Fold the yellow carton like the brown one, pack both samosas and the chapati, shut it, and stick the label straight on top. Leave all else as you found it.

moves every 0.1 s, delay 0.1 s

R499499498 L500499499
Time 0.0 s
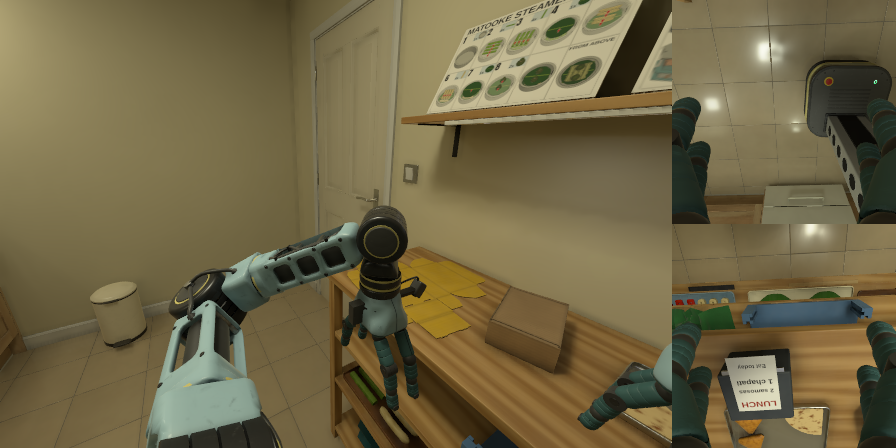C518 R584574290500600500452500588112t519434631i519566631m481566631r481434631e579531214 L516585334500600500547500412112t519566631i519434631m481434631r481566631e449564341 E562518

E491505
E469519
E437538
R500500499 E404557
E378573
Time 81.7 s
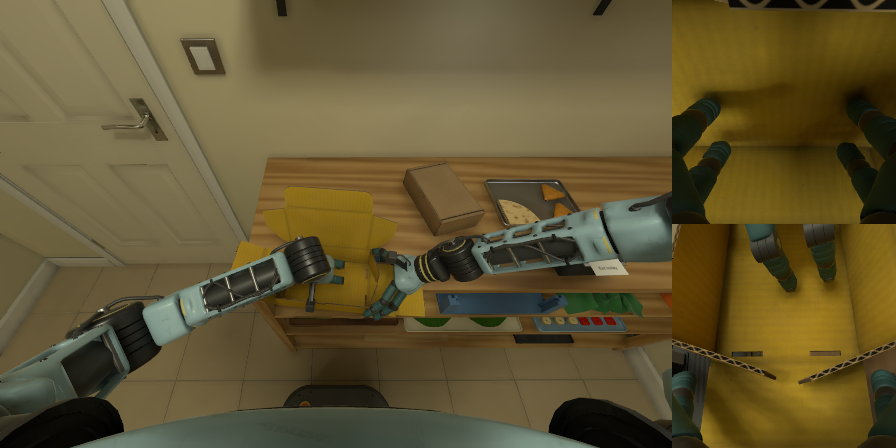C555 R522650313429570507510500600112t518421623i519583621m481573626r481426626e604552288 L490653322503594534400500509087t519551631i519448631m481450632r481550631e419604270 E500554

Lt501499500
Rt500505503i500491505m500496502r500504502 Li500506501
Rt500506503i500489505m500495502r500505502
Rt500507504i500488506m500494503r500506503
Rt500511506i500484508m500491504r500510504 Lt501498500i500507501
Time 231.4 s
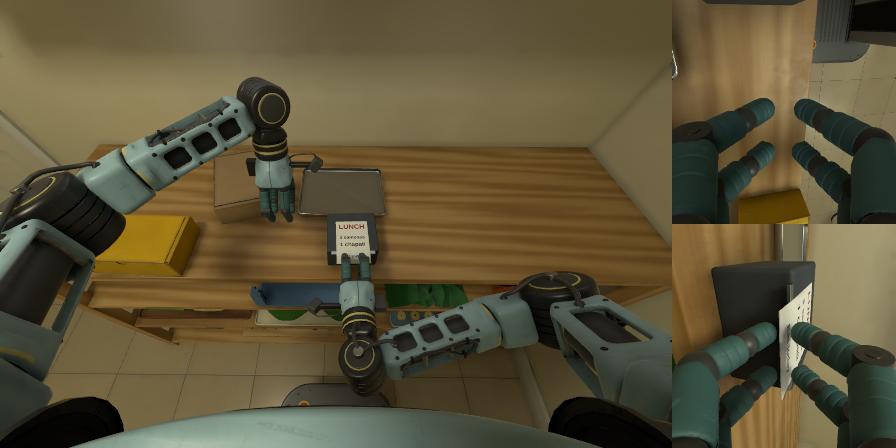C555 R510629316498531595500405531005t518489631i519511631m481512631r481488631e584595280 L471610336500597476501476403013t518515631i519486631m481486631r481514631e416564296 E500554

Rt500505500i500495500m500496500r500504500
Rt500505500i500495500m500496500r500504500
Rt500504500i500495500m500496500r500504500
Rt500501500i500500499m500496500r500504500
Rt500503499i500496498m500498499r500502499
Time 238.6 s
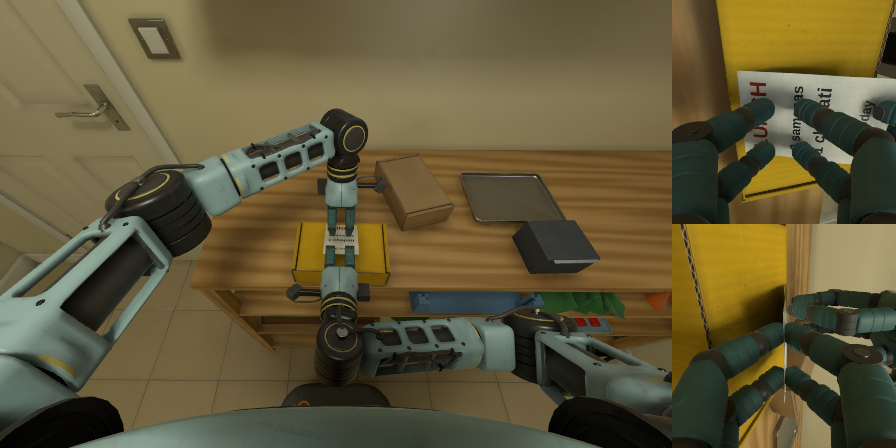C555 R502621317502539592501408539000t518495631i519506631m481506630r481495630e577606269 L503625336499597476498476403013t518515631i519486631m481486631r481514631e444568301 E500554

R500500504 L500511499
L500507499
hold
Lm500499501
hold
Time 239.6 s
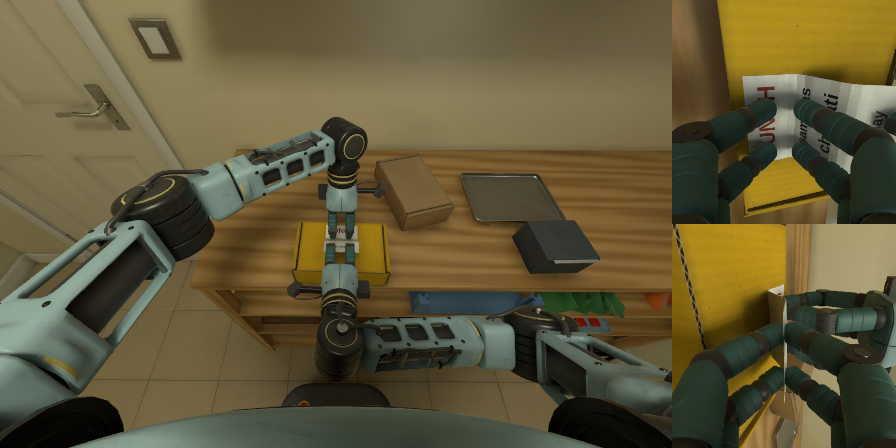C555 R503621318502539592501408539000t518495631i519506631m481506630r481495630e577606270 L503627336499597477498477403011t518514631i519487630m481487630r481514631e445569301 E500554

Rt500499500i500501500m500501500r500499500 Li500496502
Rt500497500i500503500m500503500r500497500 Lm500496502
Rt500495500i500505500m500505500r500495500
Rt500481500i500517500m500517501r500481501 Li500495502
Rt500473499i500520500m500519501r500472500 Lm500496502
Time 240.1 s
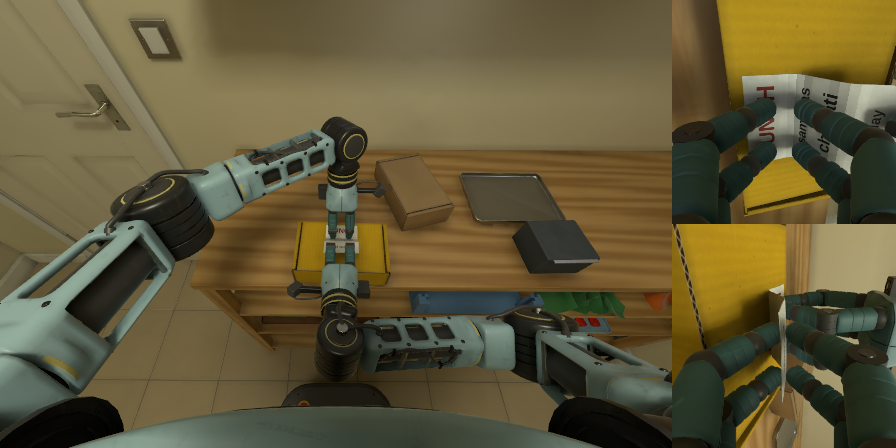C555 R503621318502539592501408539010t518487631i519513631m481513631r481488630e577606270 L503627336500597477498477403011t518514631i519487631m481487631r481514631e445569301 E500554

Rt500475498m500516500r500472499 Lm500495502
Rt500483498r500479498
Rt500491498m500504500r500487498
Rt500503501i500492499m500492499r500506500 Li500495501
Rt500513500i500484496m500484496r500518499
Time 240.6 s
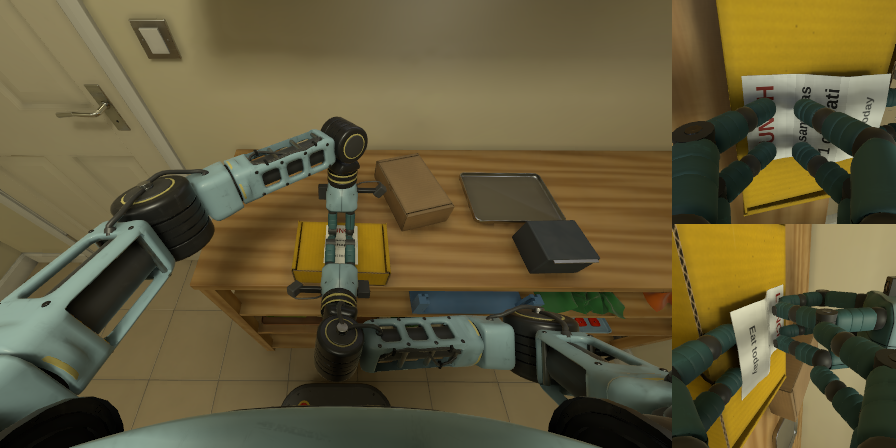C555 R503621318502539592501408539049t518462629i519527631m481527631r481462629e577606270 L503627336500597477498477403012t518514631i519486631m481486631r481514631e445569301 E500554

Rt500518499i500478493m500478493r500526497 Li500494502m500495502
Rm500484495 Lm500494502
Rt500508499i500491498m500491498r500511499 Li500494502
Rt500501502i500502503m500502503r500499502
Rt500498502i500506504m500506504r500494503
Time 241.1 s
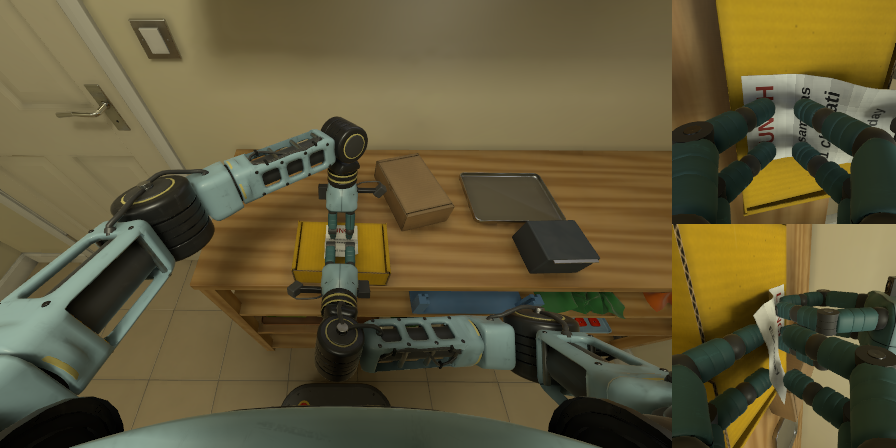C555 R503621318502539592501408539011t518480629i519507626m481507626r481485628e578606270 L503627336499597477498477403012t518514631i519486631m481486631r481514631e445569301 E500554

Rt500499501i500504503m500504503r500496502 Lm500494502
Ri500501502m500501502
Ri500501501m500501501
Rt500500501i500501501r500499501 Li500494502m500493502
hold
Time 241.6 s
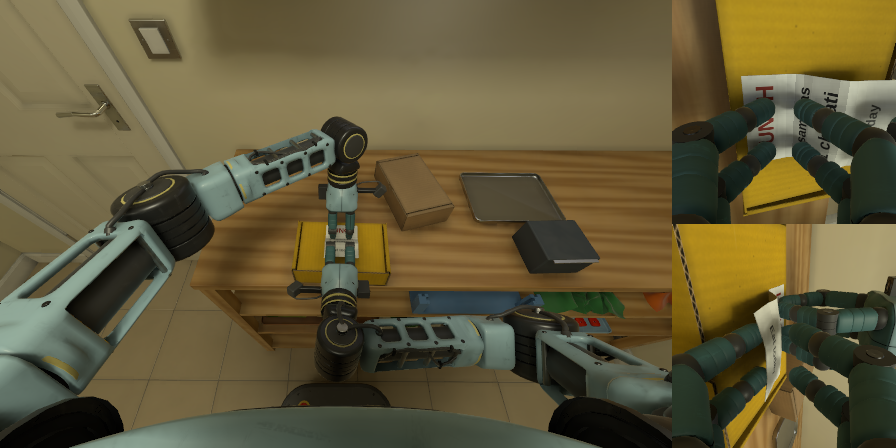C555 R503621318502539592501408539016t518479630i519512630m481512630r481481630e577606270 L503627336500597477498477403012t518514631i519486631m481486631r481514631e445569301 E500554

Ri500501501m500501501
R500499500
Li500493502
hold
R499500500 Lm500493502
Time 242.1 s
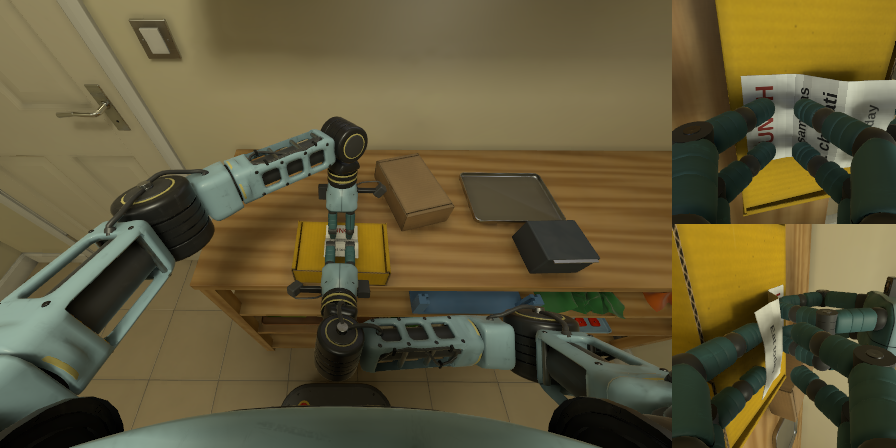C555 R503621318502539592501408539017t518479631i519513631m481513631r481480631e577606270 L503627336500597477498477403012t518514631i519486631m481486631r481514631e445569301 E500554

hold
hold
R500500490 Lm500493502
R500499480e499502497
R504499474e503503493
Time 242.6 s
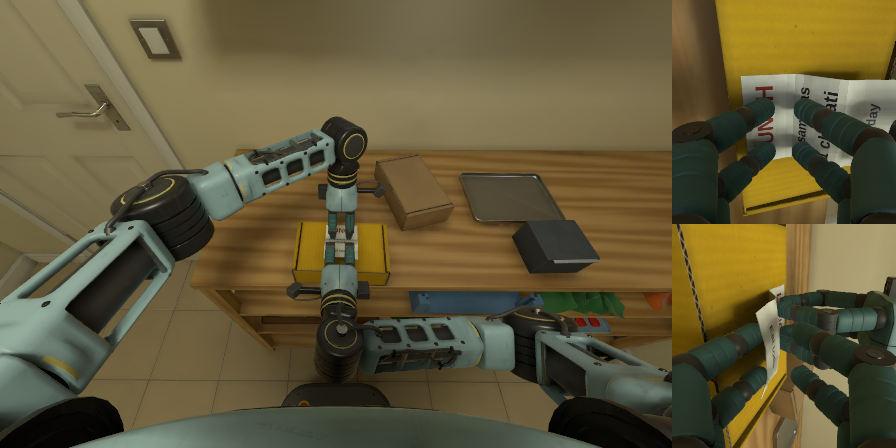C555 R503621316502539592501408539018t518479631i519513631m481513631r481480631e577606269 L503627336500597477498477403013t518514631i519485631m481486631r481514631e445569301 E500554

R511499474t500498500i500511500m500511500r500496500e510505485 Li500494501
R527500481t500492500i500516500m500516500r500491500e527501479
R542501489 L500502498
R553501495i500509500 L499499494i500495502m500494502
R554501498m500504500 L499496489i500496502
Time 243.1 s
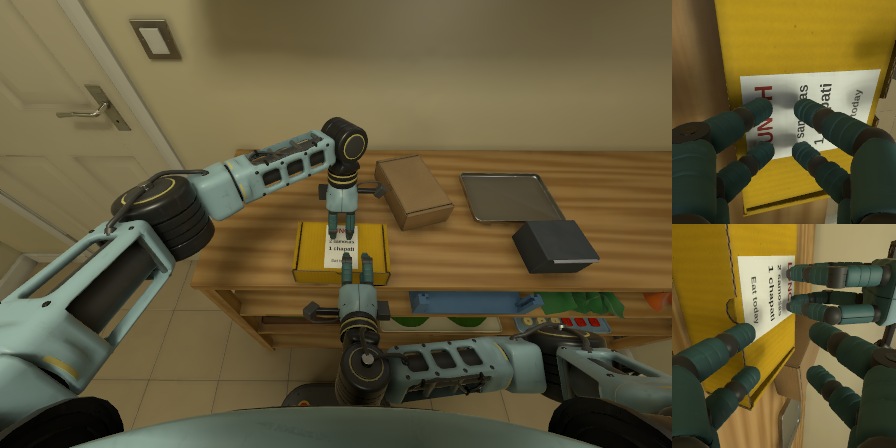C555 R517621308501539592501408539041t518471631i519528631m481528631r481472631e590605262 L503627335499597477498477403016t518514631i519482632m481483632r481514631e444569301 E500554

R539500498 L499495480
L498496473i500500501m500498500e483501500
L498498472i500503499m500503499e484502499
L497501476i500505498m500505498
R499500500 L498506484m500505499
